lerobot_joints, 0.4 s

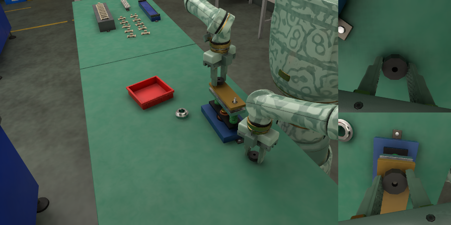R joints 87 28 -93 118 -134 105 129, 371 -76 156, 0 0 -100, -95 -31 0, 35. L joints 71 44 -100 112 -143 86 73, 375 184 18, -1 0 -100, -40 92 0, 37. Torso joints 355. Base. Camera 774 669 687, -21 -75 -62, -94 33 -8
{"right_j1.pos": 86.6, "right_j2.pos": 28.4, "right_j3.pos": -93.4, "right_j4.pos": 118.1, "right_j5.pos": -134.4, "right_j6.pos": 105.0, "right_j7.pos": 129.0, "right_grip.pos": 32, "left_j1.pos": 70.8, "left_j2.pos": 44.0, "left_j3.pos": -99.8, "left_j4.pos": 112.2, "left_j5.pos": -143.2, "left_j6.pos": 86.5, "left_j7.pos": 72.7, "left_grip.pos": 34, "t1.pos": 354.6, "forward.pos": 0.0, "left.pos": 0.0, "turn_left.pos": 0.0}

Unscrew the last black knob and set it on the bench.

{"right_j1.pos": 92.7, "right_j2.pos": 27.7, "right_j3.pos": -100.0, "right_j4.pos": 117.9, "right_j5.pos": -127.7, "right_j6.pos": 97.2, "right_j7.pos": 87.4, "right_grip.pos": 23, "left_j1.pos": 72.0, "left_j2.pos": 44.5, "left_j3.pos": -99.5, "left_j4.pos": 113.6, "left_j5.pos": -142.7, "left_j6.pos": 87.7, "left_j7.pos": 72.5, "left_grip.pos": 66, "t1.pos": 354.6, "forward.pos": 0.1, "left.pos": -0.1, "turn_left.pos": 0.0}
